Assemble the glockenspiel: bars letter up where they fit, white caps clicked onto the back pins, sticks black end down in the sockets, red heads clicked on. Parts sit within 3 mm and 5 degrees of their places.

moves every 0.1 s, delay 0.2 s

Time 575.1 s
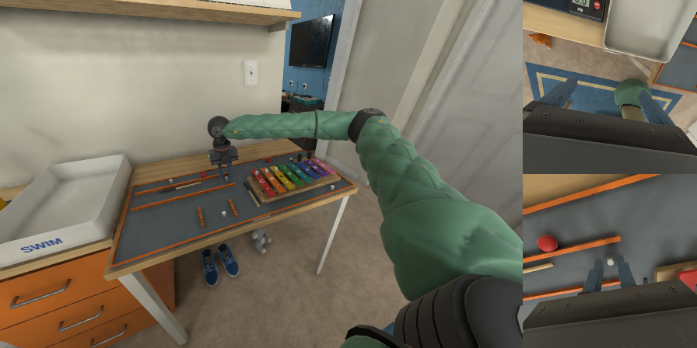C534 R459612408500600500591500541026e584548388 L334543301500600500591500541110e316518180 E476534

hold
R501499500500500500474
hold
hold
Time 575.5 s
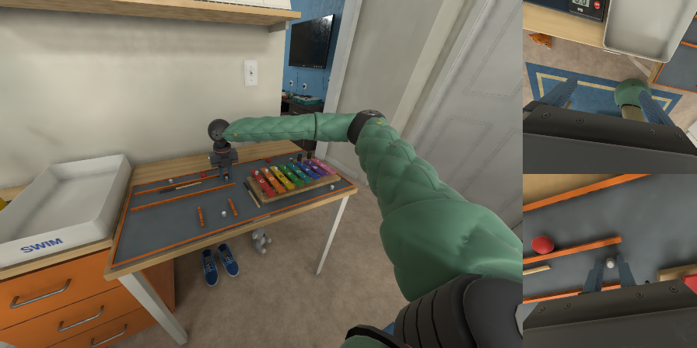C534 R459615408500600500591500541026e584549388 L334543301500600500591500541110e316518180 E476534

hold
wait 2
R501495499
R501490499
R501484499
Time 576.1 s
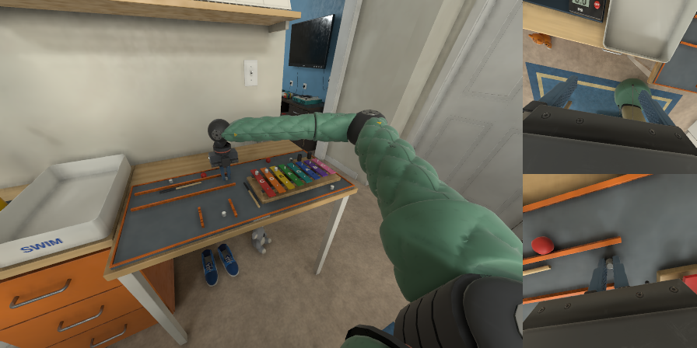C534 R459615408500600500591500541012e584549388 L334543301500600500591500541110e316518180 E476534

R504480500
R515478501
R530478503e523491493
R547481505e538493488
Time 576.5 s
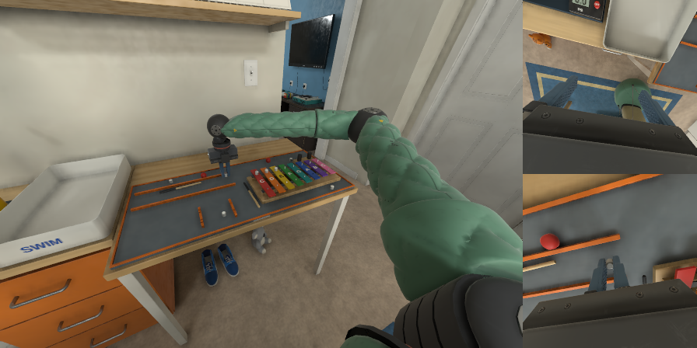C534 R460609408500600500591500541012e584547388 L334543301500600500591500541110e316518180 E476534

R558485506e547498484
R564487507e550502481
R564488507e548502479
R564489507e549502476
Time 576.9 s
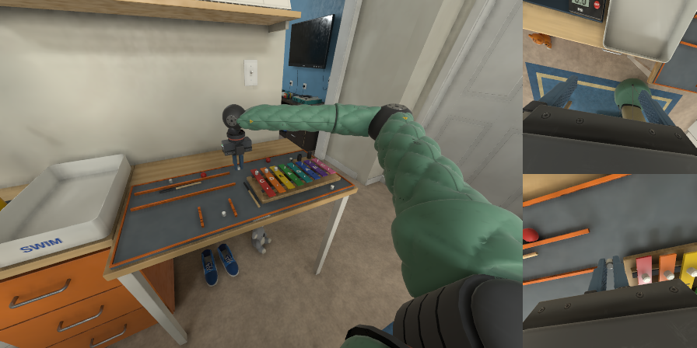C534 R477601410500600500591500541012e601544383 L334543301500600500591500541110e316518180 E476534

R563490506
R562492506
R559496506
R547505505
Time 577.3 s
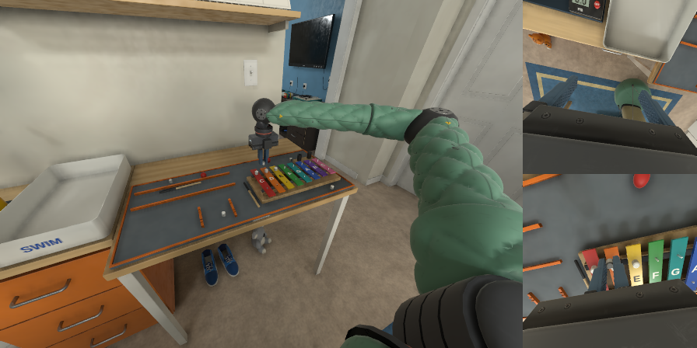C534 R503597413500600500591500541012e623544372 L334543302500600500591500541110e316518180 E476534

R531512503
R514510502
R505503500
R500499499
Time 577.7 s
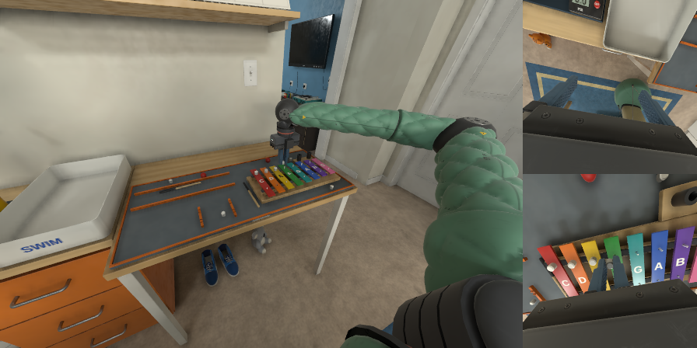C534 R522599416500600500591500541012e636548363 L334542302500600500591500541110e315518180 E476534

hold
hold
R501500499
R501502499e496499503
R501504500e496498503
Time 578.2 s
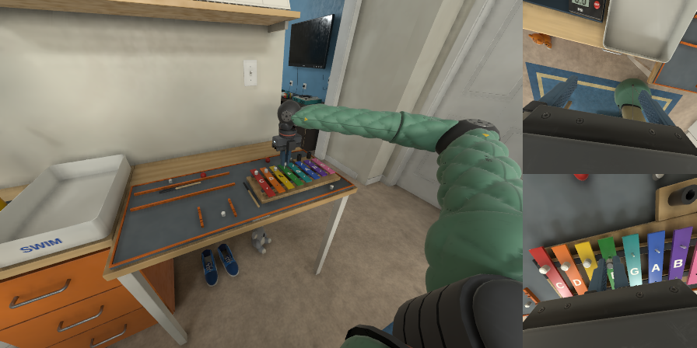C534 R523600416500600500591500541012e637549362 L334543302500600500591500541110e315518180 E476534

R500503500
R500504499
R501504499
R501504499
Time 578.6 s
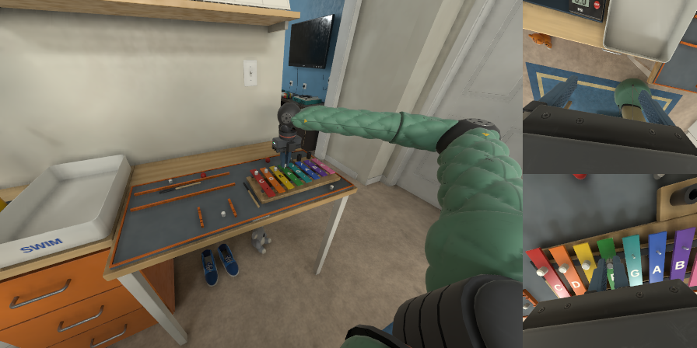C534 R523602416500600500591500541012e637548362 L334543302500600500591500541110e315518180 E476534

R501505499
R501505499
R501505500
hold
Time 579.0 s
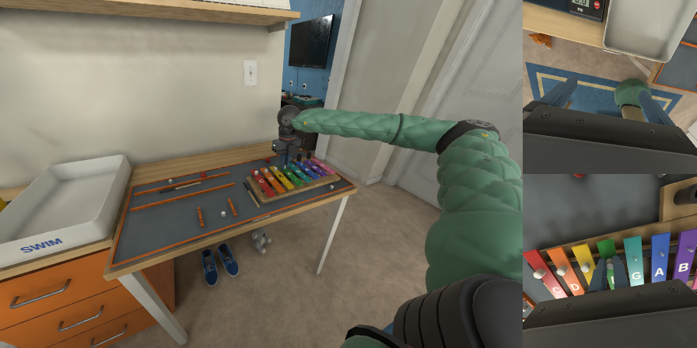C534 R523604416500600500591500541012e638549362 L334543302500600500591500541110e315518180 E476534

hold
R501502499
R501500499
R501498499
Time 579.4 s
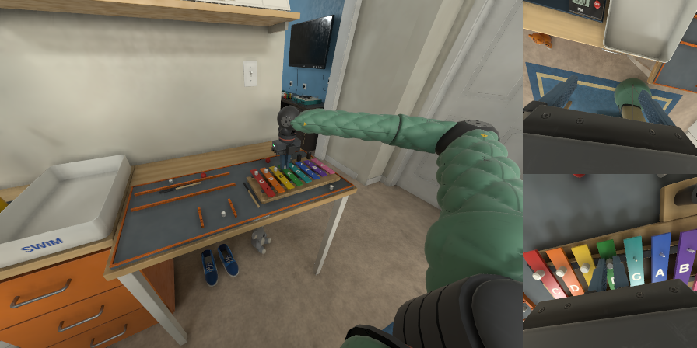C534 R523605417500600500591500541012e638549362 L334543302500600500591500541110e315518181 E476534

R501497499
hold
hold
R501497499500500500510
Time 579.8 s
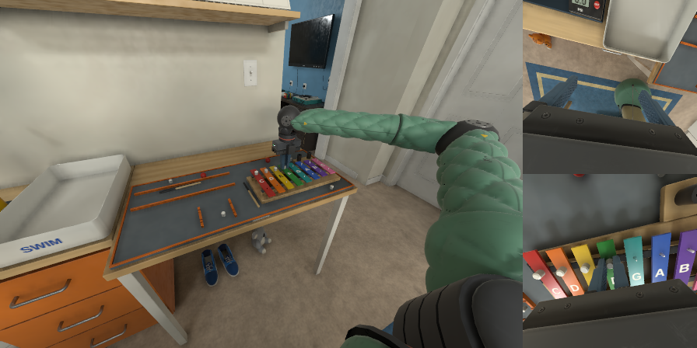C534 R523604416500600500591500541012e638549362 L334543302500600500591500541110e315518180 E476534

R501497499500500500507
hold
hold
R500497500
R500493500
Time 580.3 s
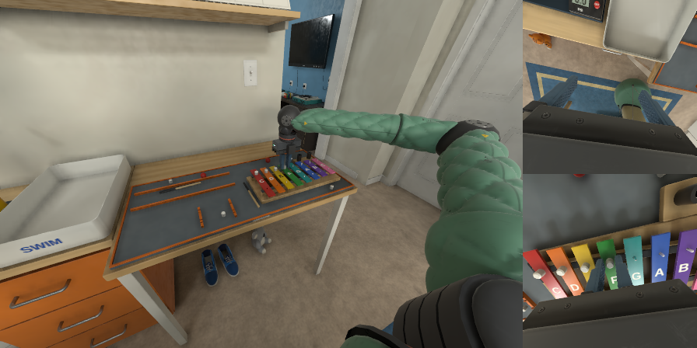C534 R523604416500600500591500541019e638549362 L334543302500600500591500541110e315518180 E476534

R500486499
R501480499
R492479498
R476481497
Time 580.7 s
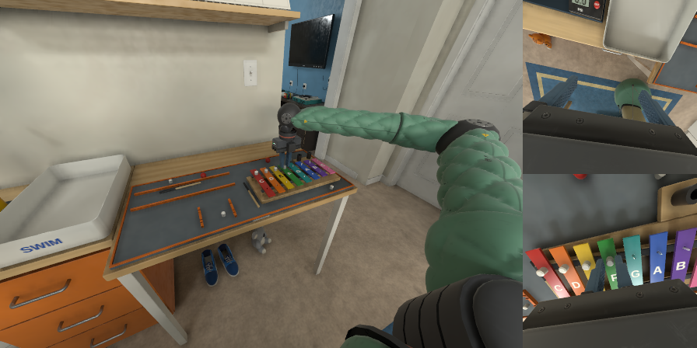C534 R523601416500600500591500541019e638549362 L334543302500600500591500541110e315518180 E476534

R457488495e465490525
R444496494e455490530
R437501492500500500506e448493532
R435503491e443497532
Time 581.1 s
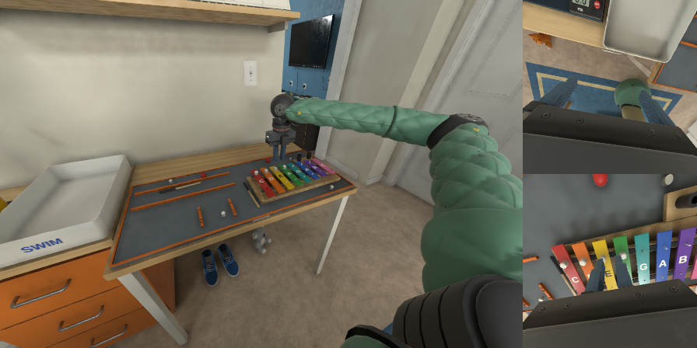C534 R513594415500600500591500541019e630545367 L334543302500600500591500541110e315518180 E476534

R436504492e443498529
R437504493e442498526
R436504492e438498524
R435504492e438498521
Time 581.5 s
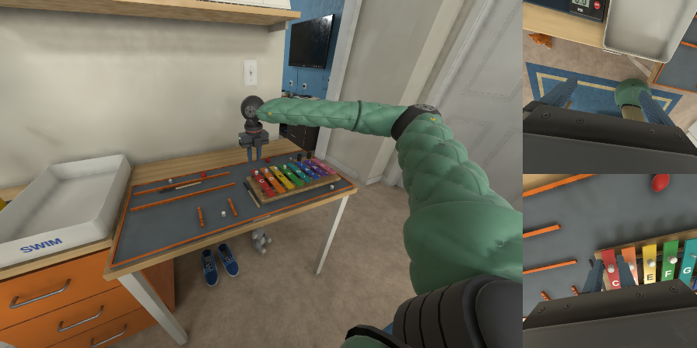C534 R487596412501600500591500541025e609542379 L334543302500600500591500541110e316518180 E476534

R436504492
R436504492
R437503492
R436504492501500501500
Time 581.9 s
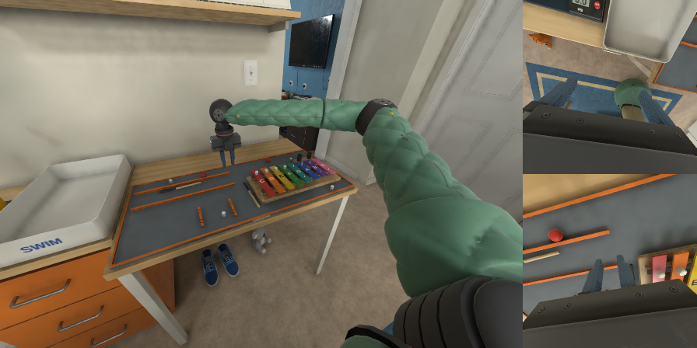C534 R460598409501600499591500541025e584541387 L334543301500600500591500541110e316518180 E476534

R437503493e435501505
R436503492
R438503493
R439504493
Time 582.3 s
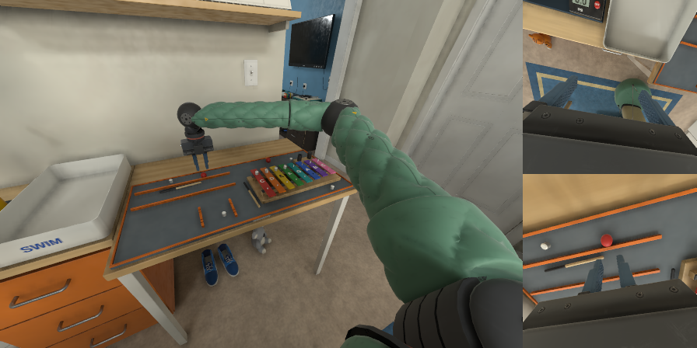C534 R433600405500600500591500541025e558541391 L334542301500600500591500541110e316518180 E476534

R448506494
R460510495
R476510497
R491504499
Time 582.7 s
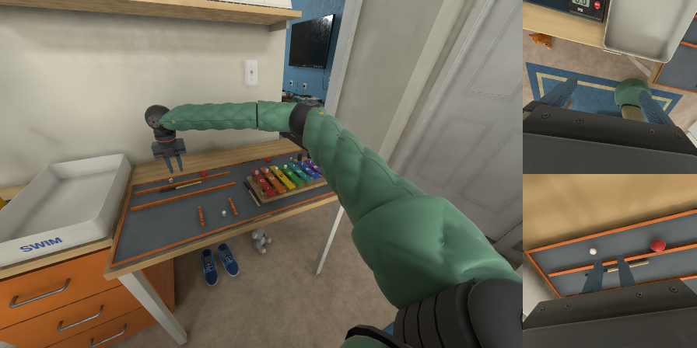C534 R408602403500600500591500541025e534542390 L335542301500600500591500541110e317517180 E476534

hold
hold
hold
hold
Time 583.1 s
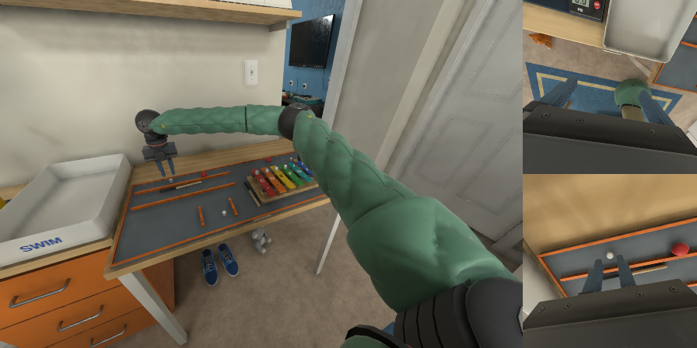C534 R401605402500600500591500541025e528544389 L335542301500600500591500541110e317517180 E476534

hold
hold
R502498500
hold
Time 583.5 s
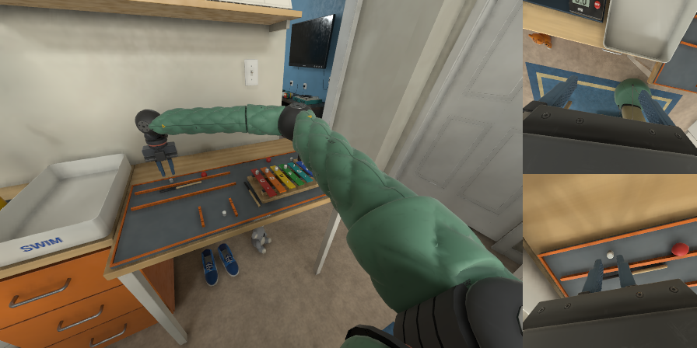C534 R401605402500600500591500541025e528544389 L335542301500600500591500541110e317517180 E476534

hold
R501499500
R501500500
R501507500
R501514499
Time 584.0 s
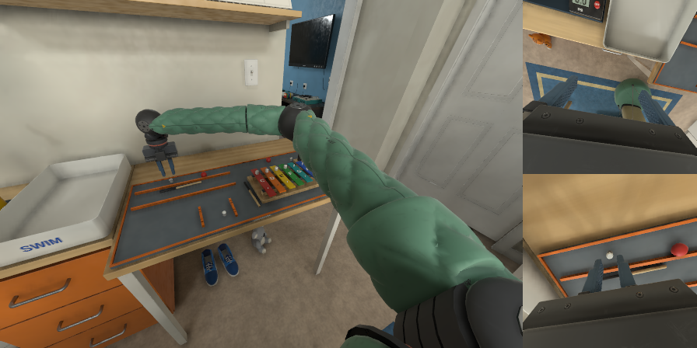C534 R401605402500600500591500541025e528544389 L335542301500600500591500541110e317517180 E476534

R501516499
R501514499
R501510499
R501507499
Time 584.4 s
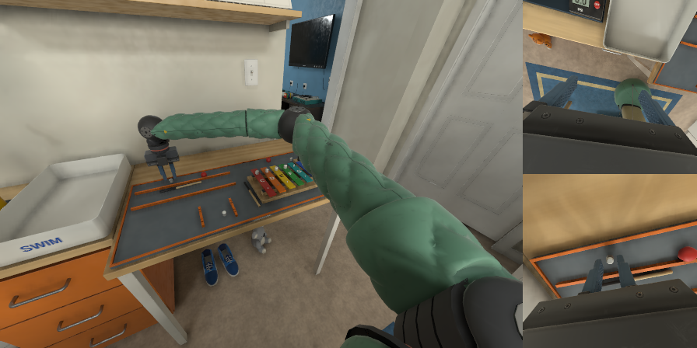C534 R401611402500600500591500541025e528547389 L335542301500600500591500541110e317517180 E476534

hold
hold
R501498500500500500474
hold
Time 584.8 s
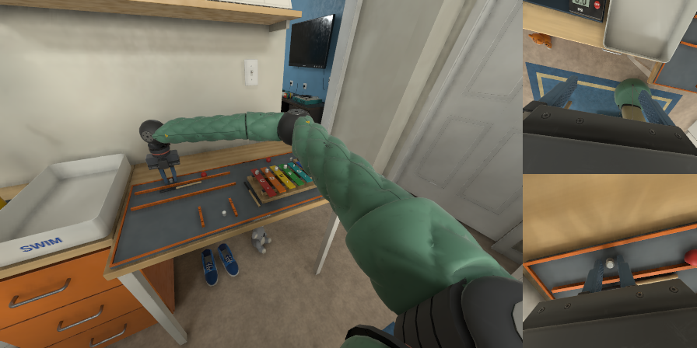C534 R401614402500600500591500541025e527549389 L335542301500600500591500541110e317517180 E476534

hold
hold
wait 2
R501491499
R504484500
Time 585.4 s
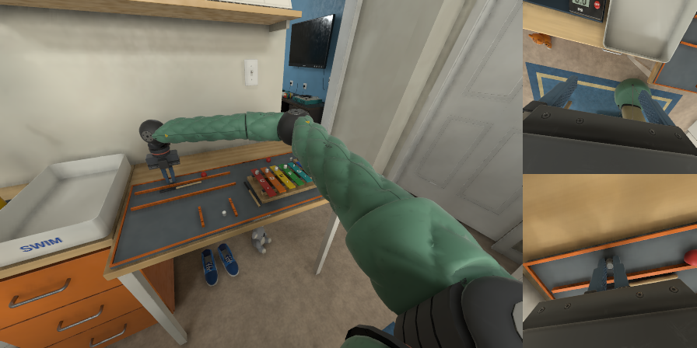C534 R401614402500600500591500541013e527549389 L335542301500600500591500541110e317517180 E476534

R515479501e507491501
R530480503e522490503
R548483506
R560489507
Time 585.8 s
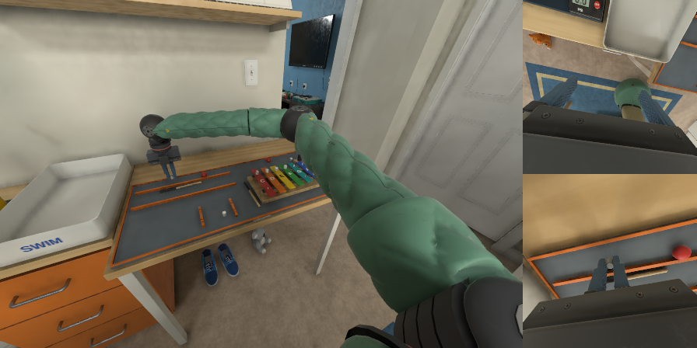C534 R405609403500600501591500541013e530547389 L335543301500600500591500541110e317518180 E476534

R564491508
R565492508
R567492508e556500498
R566492507e555500495
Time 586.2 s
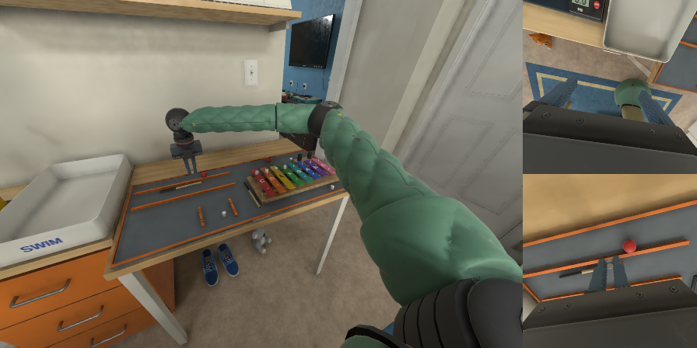C534 R428604406500600501591500541013e551543391 L335542301500600500591500541110e316517180 E476534

R566492508e555500492
R565493508e553503490
R567492509e554501487
R566493508e555502484
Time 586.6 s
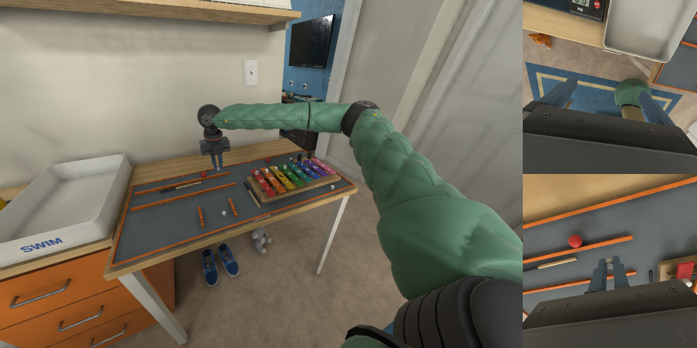C534 R455601409500600501591500541013e577543389 L334543301500600500591500541110e316518180 E476534

R567493508e553504482
R565492508e551504480
R566492508e549505478
R566493508e547504476
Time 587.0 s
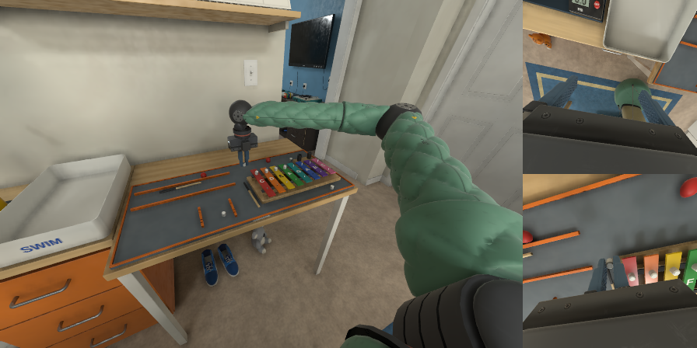C534 R482599413500600500591500541013e602543382 L334543301500600500591500541110e316518180 E476534

R567492508
R565493508
R563496508
R561500507
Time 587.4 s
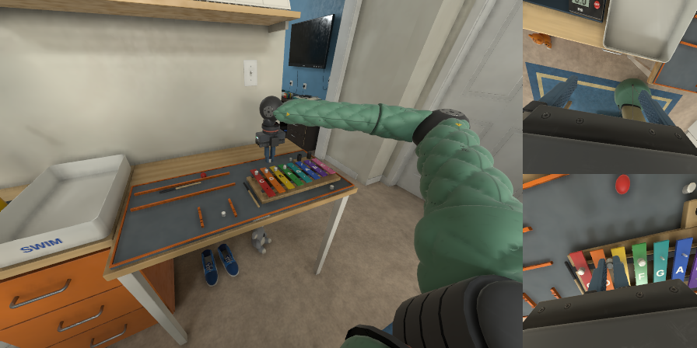C534 R509596417499600500591500541013e625544371 L334543302500600500591500541110e315518180 E476534

R546508505e527507479
R530514503e516505487
R515511502
hold
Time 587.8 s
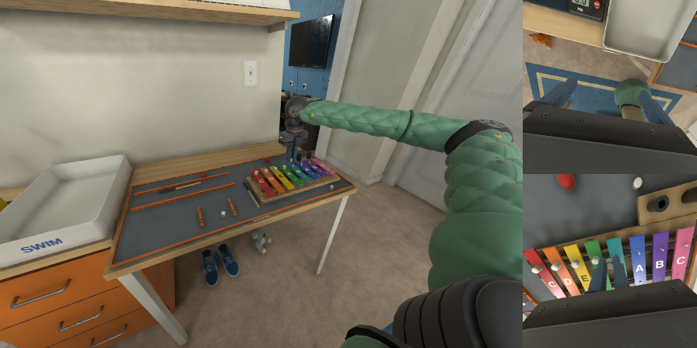C534 R531598420500600500591500541013e641548359 L334543302500600500591500541110e315518180 E476534

hold
hold
hold
hold
R500499499
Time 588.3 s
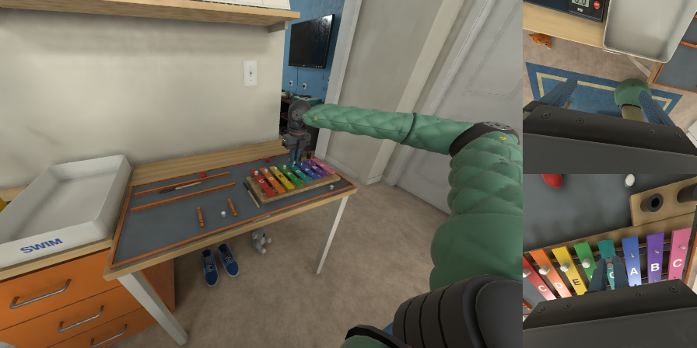C534 R534600420500600500591500541013e643549357 L334543302500600500591500541110e315518180 E476534

hold
hold
R500498499
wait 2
R500500499
R500501499
R500502499
R501503499
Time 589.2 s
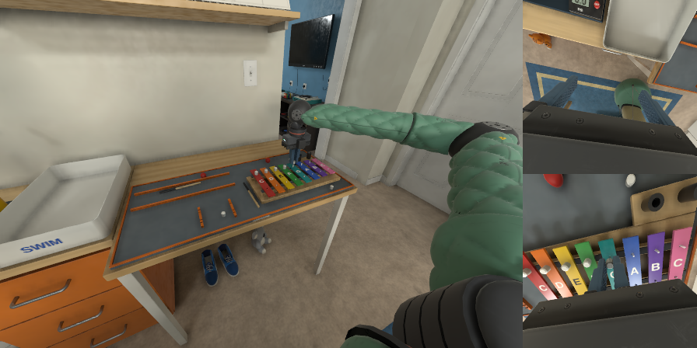C534 R533600420500600500591500541013e643549357 L334543302500600500591500541110e315518180 E476534

R501504499
R501504499
R500504499
R500504499
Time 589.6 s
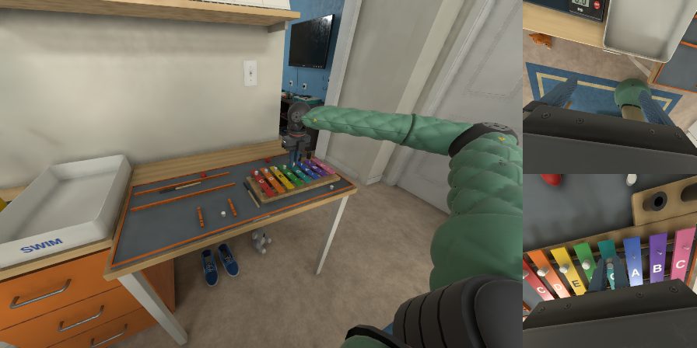C534 R533602420500600500591500541013e643550357 L334543302500600500591500541110e315518180 E476534

R500505500
R500505500
R500505499
hold
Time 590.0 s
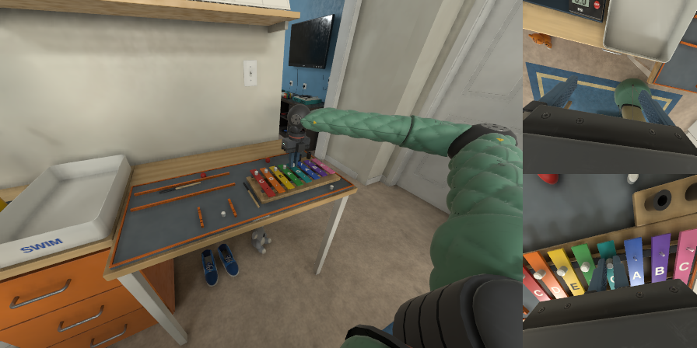C534 R533604420500600500591500541013e643550357 L334543302500600500591500541110e315518180 E476534

R500503500
R500501499
R500498499
R500497499
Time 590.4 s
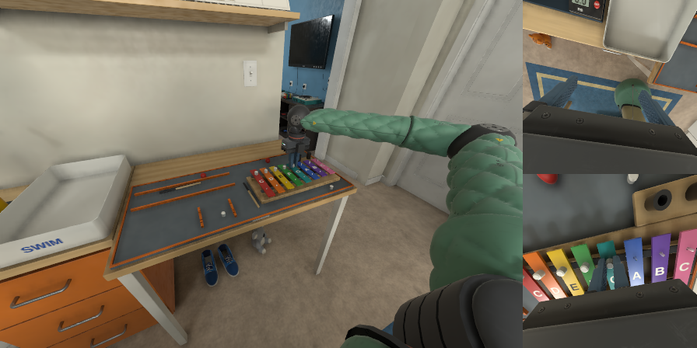C534 R533604420500600500591500541013e643550358 L334543302500600500591500541110e315518181 E476534

hold
hold
hold
hold
